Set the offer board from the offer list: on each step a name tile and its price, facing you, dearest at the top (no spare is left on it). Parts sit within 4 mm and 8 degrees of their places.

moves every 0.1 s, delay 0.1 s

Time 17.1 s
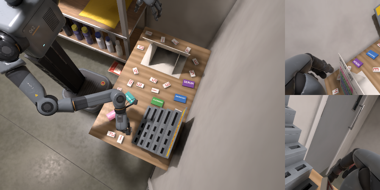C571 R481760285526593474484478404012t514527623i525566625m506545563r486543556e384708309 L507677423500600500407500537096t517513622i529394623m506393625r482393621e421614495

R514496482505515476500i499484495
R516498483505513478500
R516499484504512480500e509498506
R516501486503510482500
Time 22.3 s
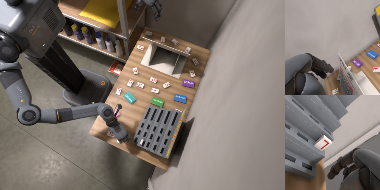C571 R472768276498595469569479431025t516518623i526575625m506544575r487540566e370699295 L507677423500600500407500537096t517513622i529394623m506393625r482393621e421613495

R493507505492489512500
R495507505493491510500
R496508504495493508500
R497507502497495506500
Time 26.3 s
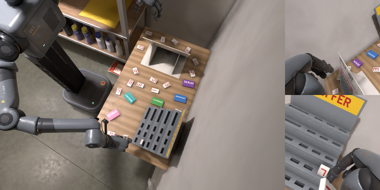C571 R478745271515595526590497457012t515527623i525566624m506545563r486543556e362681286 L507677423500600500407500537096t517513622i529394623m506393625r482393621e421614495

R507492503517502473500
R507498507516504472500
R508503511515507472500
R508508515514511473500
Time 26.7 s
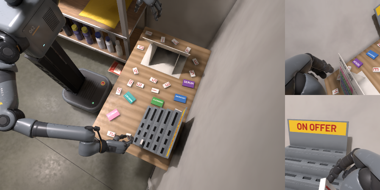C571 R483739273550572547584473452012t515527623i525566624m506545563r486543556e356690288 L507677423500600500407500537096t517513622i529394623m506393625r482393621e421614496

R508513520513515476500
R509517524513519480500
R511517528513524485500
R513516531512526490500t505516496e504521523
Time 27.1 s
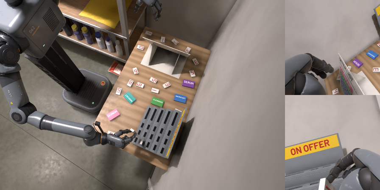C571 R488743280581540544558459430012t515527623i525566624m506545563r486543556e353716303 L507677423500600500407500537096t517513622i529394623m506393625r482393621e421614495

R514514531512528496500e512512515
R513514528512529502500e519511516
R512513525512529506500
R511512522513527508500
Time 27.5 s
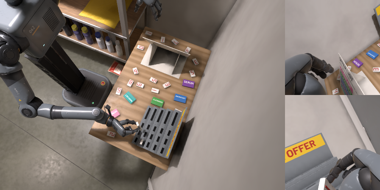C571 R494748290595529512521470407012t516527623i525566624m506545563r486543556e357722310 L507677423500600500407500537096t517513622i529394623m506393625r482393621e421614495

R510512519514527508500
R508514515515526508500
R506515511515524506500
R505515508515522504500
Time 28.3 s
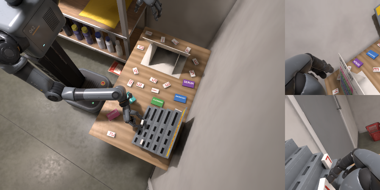C571 R498762298580550467457509410012t516527623i525566624m506545563r486543556e382726334 L507677423500600500407500537096t517513622i529394623m506393625r482393621e421614495

R502516499505506499500t503514497i499486496
R503512498503504500500t503508498i499492498
R502507499t502506499i499494499
Rt502507498i499493498
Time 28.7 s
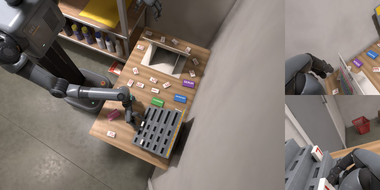C571 R499769297577552463448517416013t516526623i525567625m506545563r486543556e388724337 L507677423500600500407500537096t517513622i529394623m506393625r482393621e421614495

hold
Rt502507499
hold
R498501500500500499500
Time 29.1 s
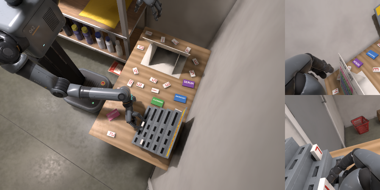C571 R499770297577552463448517416014t516526623i525567624m506545563r486543556e389724337 L507677423500600500407500537096t517513622i529394623m506393625r482393621e421614495

R497503500
R498503500501500499500
R499502500
R500502501
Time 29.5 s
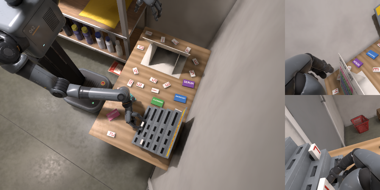C571 R499771297578551463448519417014t517525624i525567624m506545563r486543556e388724337 L507677423500600500407500537096t517513622i529394623m506393625r482393621e421614495

R500503501
R500504500
R500505500
R500503500
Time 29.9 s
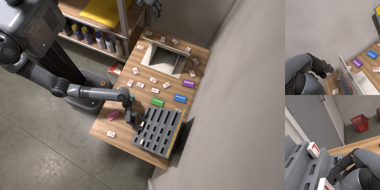C571 R498773297578551463448519417014t517525624i525567624m506545563r486543556e388724338 L507677423500600500407500537096t517513622i529394623m506393625r482393621e421614495

hold
hold
R499502500
R499505500
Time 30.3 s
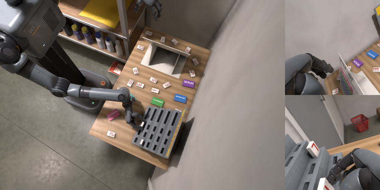C571 R499773297578551463448519417014t517526624i525567624m506545563r486543556e388724338 L507677423500600500407500537096t517513622i529394623m506393625r482393621e421614495

R500506500t501508498i500494498
R500504500t501506499i500495499
R500501500t500502500i500498500
R500499500t500499500i500500501
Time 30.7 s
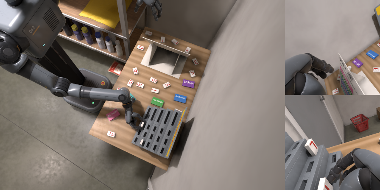C571 R499775297578551463448519417014t516526624i525567625m506545563r486543556e389724338 L507677423500600500407500537096t517513622i529394623m506393625r482393621e421614495

R500498501t500498500i500501500
R499497501t500498500i500502500
R494493502499499500500t500497500i500502499e491505495
R489489503498498500500t500495500i500505500m500500502r500499502
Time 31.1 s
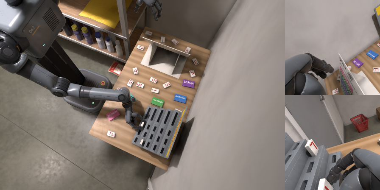C571 R498774298578551463448519417017t516524624i526569625m506545563r486543556e389724338 L507677423500600500407500537096t517513622i529394623m506393625r482393621e421614495

R483488503496495500500i500504500m500499505r500499505
R480488502492490500500t500498500i500502500m500500506r500498506
R479490501487485500500t501494500i501506500m500500506r500498506
R479492499483481500500t501489500i501511500m500500506r500499505
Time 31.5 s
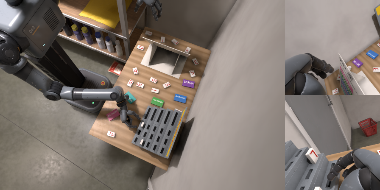C571 R491769299581549468458511410023t516519624i526573625m506545568r487541562e377729335 L507677423500600500407500537096t517513622i529394623m506393625r482393621e421613495

R480494498481478501500t500484500i501516500m500499505r500500504
R482495498479476501500t500482500i502517500e459496469
R483495499478476502500t500484500i501517500
R484496500478476502500t500488500m500500501
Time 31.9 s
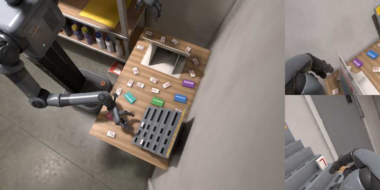C571 R483766299589543482489483402050t517501624i528591625m506544574r487540566e359731324 L507677423500600500407500537096t517513622i529394623m506393625r482393621e421613495

R484496501478476502500
R485496501478477502500
R487495502478477502500
R487495502477477502500
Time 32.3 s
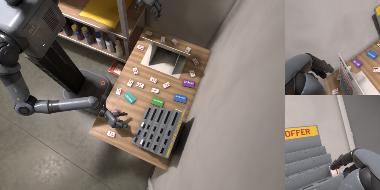C571 R476764300590543499522452415062t517493623i528600625m506544575r487540566e346725313 L507677423500600500407500537096t517513622i529394623m506393625r482393621e421613495

R488495502477477501500
R488496503477478501500e491480480
R488496503477478501500e496477478
R488495503477478501500e500474478
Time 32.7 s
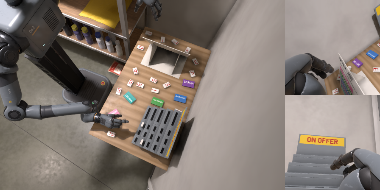C571 R471762302587548513547429448062t517493623i528600625m506544575r487540566e340717304 L507677423500600500407500537096t517513622i529394623m506393625r482393621e421614495

R488495504477478500500
R489495505477477499500
R489495505477477499500
R489495505477477499500
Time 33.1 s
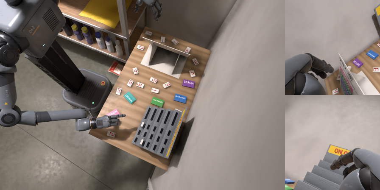C571 R465761304580555523558419493062t517493623i528600625m506544575r487540566e341706295 L507677423500600500407500537096t517513622i529394623m506393625r482393621e421613495

R489496505477477499500
R490496505478477498500
R490496505478477497500
R490496505477477497500
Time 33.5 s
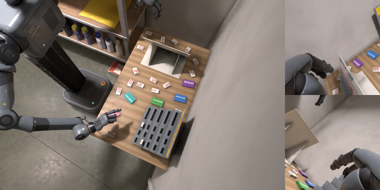C571 R460760306572563528551424539062t517493623i528600625m506544575r487540566e346695289 L507677423500600500407500537096t517513622i529394623m506393625r482393621e421613495

R490496505478477497500
R491496504478476497500
R491496505478476497500
R491496505479475497500
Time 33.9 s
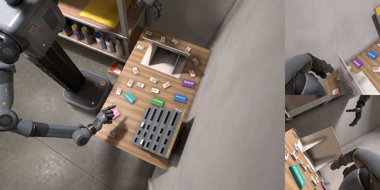C571 R455759308565570529529442576062t517493623i528600625m506544575r487540566e351687286 L507677423500600500407500537096t517513622i529394623m506393625r482393621e421613495

R491497505479475497500
R492497505479475497500
R492497505479475497500
R493497506480474497500
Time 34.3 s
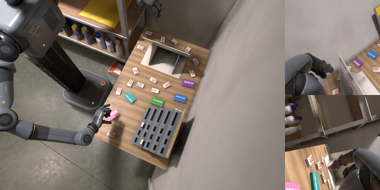C571 R451759310558577528495469595062t517493623i528600625m506544575r487540566e356680285 L507677423500600500407500537096t517513622i529394623m506393625r482393621e421613495

R494497506480474498500e518481500
R494497505480474499500
R494497505480474499500
R495499506481474500500
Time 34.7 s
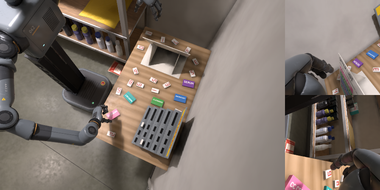C571 R447759311550583523460499591062t517493623i528600625m506544575r487540566e362672285 L507677423500600500407500537096t517513622i529394623m506393625r482393621e421613495

R496499507481473501500
R496499507480473501500
R497499507480474502500
R498499508480474503500
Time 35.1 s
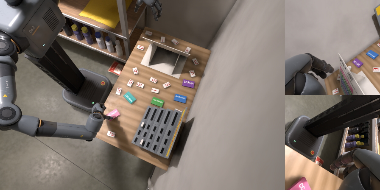C571 R444759312542589516429522566062t517493623i528600625m506544575r487540566e369666286 L507677423500600501407500537096t517513622i529394623m506393625r482393621e421613495

R499500508480475504500
R499501508480475505500
R501502509480475506500e533488516
R502503509479476507500e538489521
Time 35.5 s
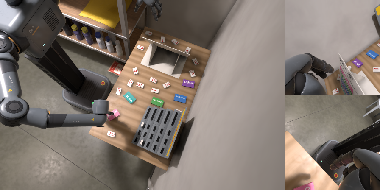C571 R443760314533594502409532528062t517493623i528600625m506544575r487540566e379661290 L507677423500600501407500537096t517513622i529394623m506393625r482393621e421613495

R503504510478477507500
R504506511478477507500
R505508511479479507500
R505509510480482507500
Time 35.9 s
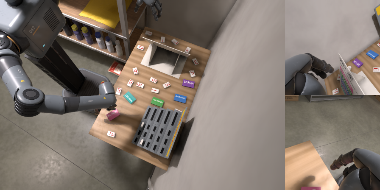C571 R444762316527595482404525486062t517493623i528600625m506544575r487540566e395657299 L507677423500600500407500537096t517513622i529394623m506393625r482393621e421614495

R506511509482484506500
R506514508484486505500
R506516505486490504500
R506518503489492503500
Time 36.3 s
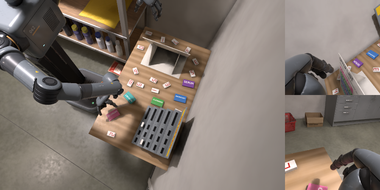C571 R447767318525590464409510461062t517493623i528600625m506544575r487540566e408661311 L507677423500600500407500537096t517513622i529394623m506393625r482393621e421614495

R504518501493495501500
R502516499497497500500
R501509499499499500500
R500503500
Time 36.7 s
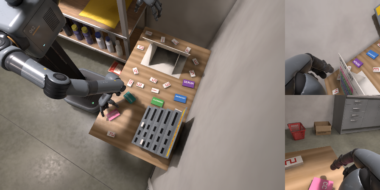C571 R448774318526587458411504454062t517493623i528600625m506544575r487540566e413668319 L507677423500600500407500537096t517513622i529394623m506393625r482393621e421614495

hold
hold
R502507498
R504515496
R504517496
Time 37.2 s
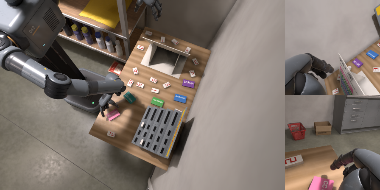C571 R449775318526587457411504454062t517493623i528600625m506544575r487540566e413670320 L507677423500600500407500537096t517513622i529394623m506393625r482393621e421614495

R502514497
R501510498
R500506499501500500500t500504500i500497500
R500502499t500509500i499491500
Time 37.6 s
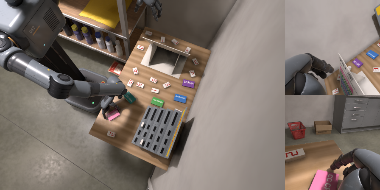C571 R450782316526587457411504454062t517493623i528600625m506544575r487540566e413675321 L507677423500600500407500537096t517513622i529394623m506393625r482393621e421614495

R500501500t500504501i500498501
Rt500508501i499493501m500500499r500500499
Rt500499500i500497500m500500501r500500501
R500497500t500497499i500495499m500500501
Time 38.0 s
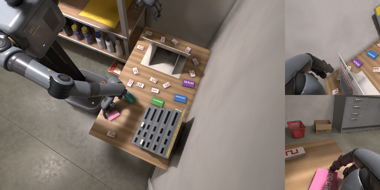C571 R450782316526587458411504454054t517499624i528595626m506544575r487540566e413675321 L507677423500600500407500537096t517513622i529394623m506393625r482393621e421614495

R499493500t500503500i500501500m500500499r500500501
R500487500t501512501i500495501m500500497r500500497
R500484500t501521502i499488502
R500489500t501516501i499485501m500500497
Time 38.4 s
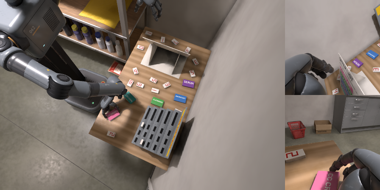C571 R450779316526587458411504454052t517500624i528593626m506544574r487540566e413673320 L507677423500600500407500537096t517513622i529394623m506393625r482393621e421614495

Rt501516500i499481500m500500497r500500497
R500499500m500500497r500500497
Rt502516500m500500497
R500498500500501500500t503518500i499484500m500500497r500500497
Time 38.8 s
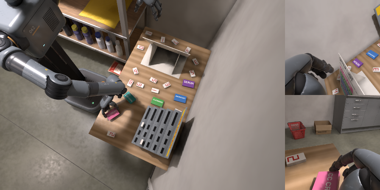C571 R450777316526587458411504454050t515501624i528591626m506544570r487540562e413671319 L507677423500600500407500537096t517513622i529394623m506393625r482393621e421614495

R502491501502504498500
R506484503504507496500m500500497r500501497
R511482504507512493500
R515484506509516491500
